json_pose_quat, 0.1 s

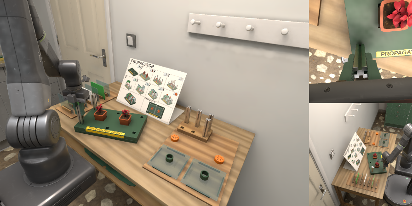R 303 161 105, 0 -1 -100, 41 -91 1, 20. Base. Camera -89 -568 600, 71 50 -50, 60 -80 4
{"arm": {"position": [0.303, 0.161, 0.105], "rotation": [0.004, 0.978, 0.207, -0.001], "gripper": 0.020}, "base": [0.000, 0.000, 0.000]}

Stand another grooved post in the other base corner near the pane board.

{"arm": {"position": [0.302, 0.161, 0.102], "rotation": [0.000, 0.978, 0.208, -0.001], "gripper": 0.000}}
